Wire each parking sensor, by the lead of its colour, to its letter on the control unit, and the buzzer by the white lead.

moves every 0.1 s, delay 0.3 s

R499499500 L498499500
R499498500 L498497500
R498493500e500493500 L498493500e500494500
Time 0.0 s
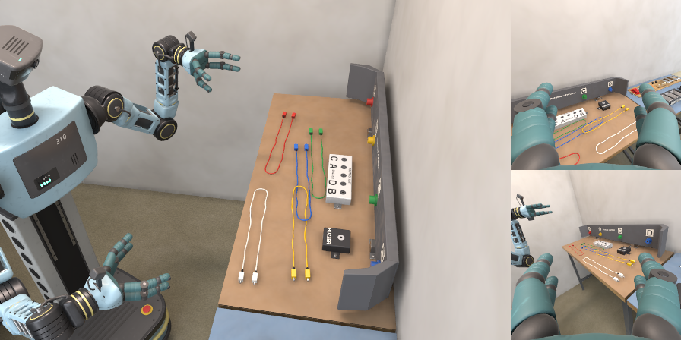C541 R437702404567507574571520433112t519434631i519566631m481566631r481434631e347737402 L473665546581507442442503419112t519566631i519434631m481434631r481566631e411735581

R498486500e500486500 L499486500e500487500
R498478500e500479500 L499479500e500479500
R498473500e501475499 L498472500e502473502
R499470500e502473499 L498469500e503471503
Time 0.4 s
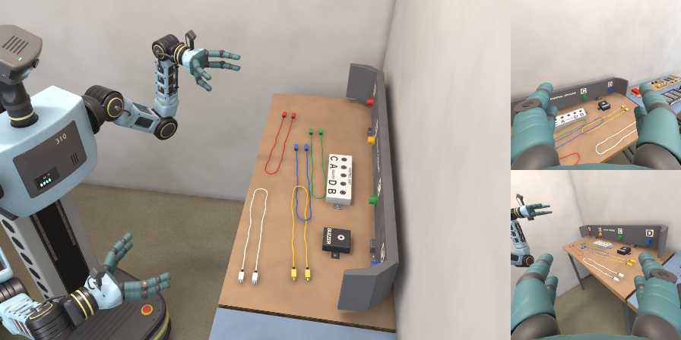C541 R437699404567507574571520433112t519434631i519566631m481566631r481434631e347735402 L473663546581507442442503419112t519566631i519434631m481434631r481566631e411733581

R499470500e502473499 L498470500e503471503
R499474500e501475499 L499474500e500475501
R498475500e500475500 L499475500e500476500
R498475500e500475500 L498475500e500476499
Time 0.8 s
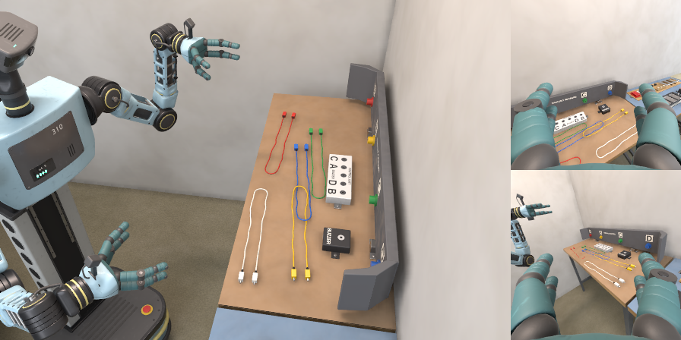C541 R437689404567507574571520433112t519434631i519566631m481566631r481434631e347726402 L473653546581507442442503419112t519566631i519434631m481434631r481566631e412723582

R498474500e500474500 L498474500e500475500
R499475500e500474500 L498474500e500475500
R499475500e500474500 L498474500e499475500
R499474500e500474500 L498474500e500475500
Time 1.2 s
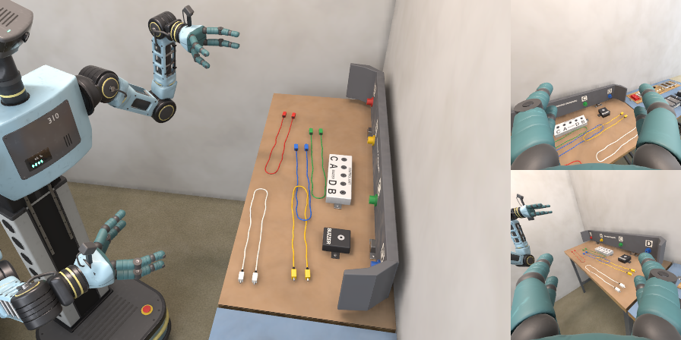C541 R437681404567507574571520433112t519434631i519566631m481566631r481434631e347719402 L473645546581507442442503419112t519566631i519434631m481434631r481566631e412716582

R498475500e500475500 L498475500e499476499
R498475500e500475500 L499475500e499476499
R498475500e501474500 L499474500e500475500
R498476500e500475501 L498476500e499476499
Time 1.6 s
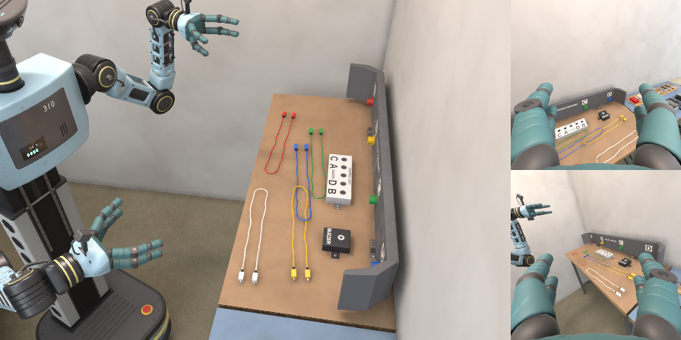C541 R437671404567507574571520433112t519434631i519566631m481566631r481434631e347708402 L473635546581507442442503419112t519566631i519434631m481434631r481566631e412705582

R499480500e499477502 L498480500e496480496
R499487500e499484502 L498488500e496488496
hold
hold
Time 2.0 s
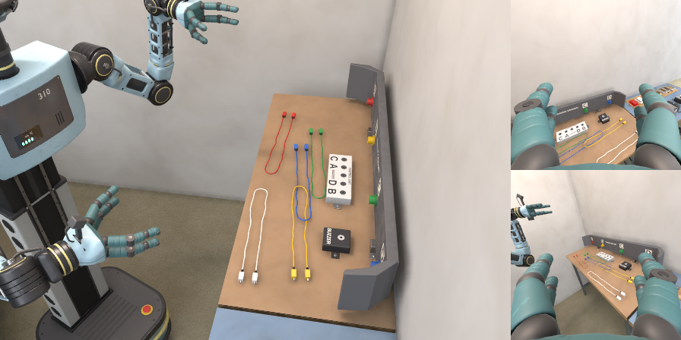C541 R437663404567507574571520433112t519434631i519566631m481566631r481434631e347699402 L473627546581507442442503419112t519566631i519434631m481434631r481566631e411697582

hold
R498499500 L494490491498505497500t500494500i500506500m500506500r500494500
R498499500 L488481481497510493500t500488500i500512500m500512500r500488500
L481471469494516489500t500488500i500512500m500512500r500488500
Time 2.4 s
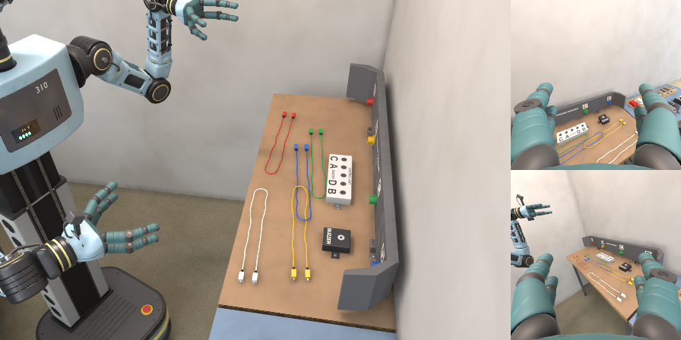C541 R437662404567507573571520433112t519434631i519566631m481566631r481434631e347697402 L473625546581507442442503419112t519566631i519434631m481434631r481566631e410696581

L476464462492520486500t500489500i500511500m500511500r500489500
L471461460491523485500t500489500i500511500m500511500r500489500
L467460461490524485500t500489500i500511500m500511500r500489500
L463460465488524485500t500489500i500511500m500511500r500489500
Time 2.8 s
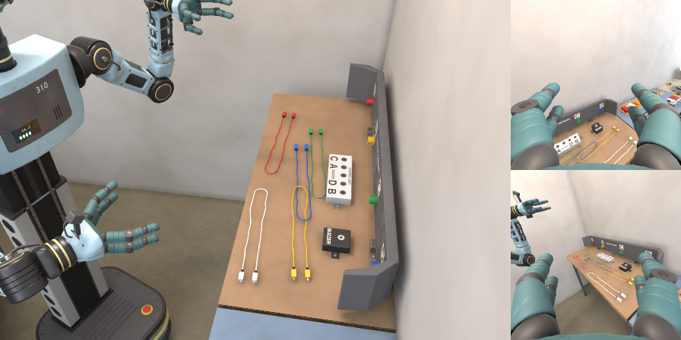C541 R437662404567507574571520433112t519434631i519566631m481566631r481434631e347697402 L468617536571495430430506429091t519553631i519446631m481446631r481554631e415694579

L460460468487525486500t500489500i500511500m500511500r500489500
L458460473485525487500t500489500i500511500m500511500r500489500
L456461477485526489500t500488500i500511500m500511500r500489500
L455462481484526491500t500488500i500512500m500512500r500488500
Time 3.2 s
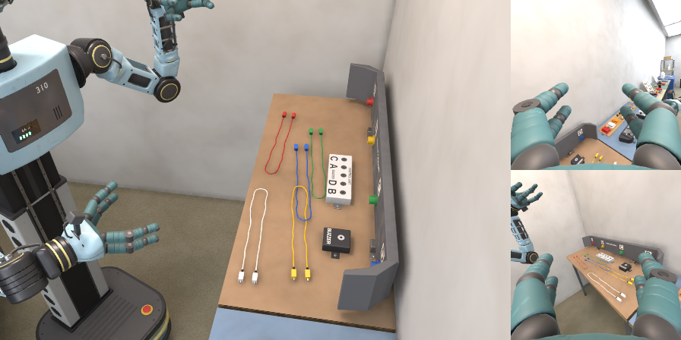C541 R437662404567507573571520433112t519434631i519566631m481566631r481434631e347697402 L456602523546475415414512450066t519540631i519458631m481458631r481542631e421692576

L455462485483527493500t500488500i500512500m500512500r500488500
L457462490481527496500t500494500i500512500m500512500r500488500
L459461494480528499500t500494500i500506500m500506500r500494500
L465461498478529504500t500496500i500506500m500506500r500494500
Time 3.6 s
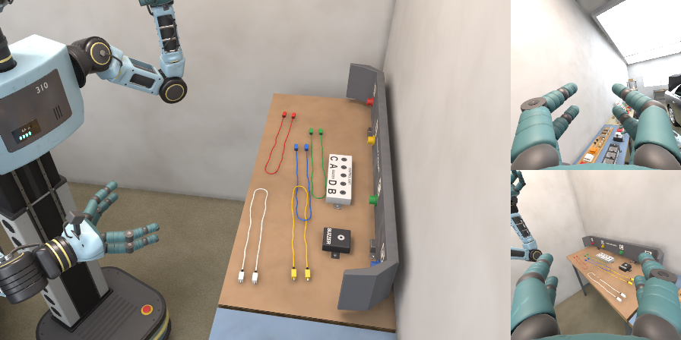C541 R437662404567507573571520433112t519434631i519566631m481566631r481434631e347697402 L440588515515455412404516476039t519526631i519471632m481471632r481529632e428689570

L473461501477530509500t500494499i500508498m500508498r500492498
L488463501477529517500t500484493i500524490m500524490r500476490
L502466499479527524500t500500499i500502500m500502500r500498500
L516476496484521527500t500504501
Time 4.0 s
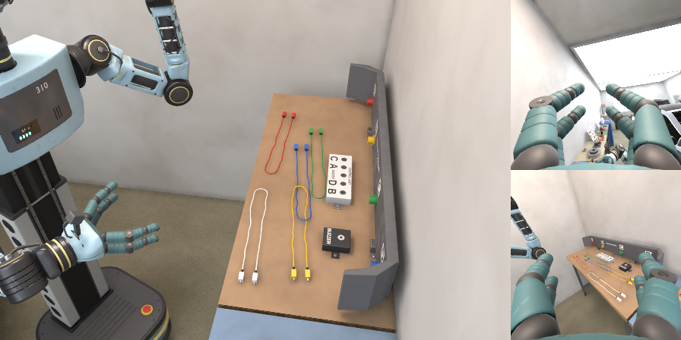C541 R437662404567507573571520433112t519434631i519566631m481566631r481434631e347697402 L427574513488434426401510507024t519519631i519479631m481479631r481521631e434687562

L521488493489516525500e496491526
L524495491493512523500e503503487
L530500487496510525500e507513450
L541506480498508530500
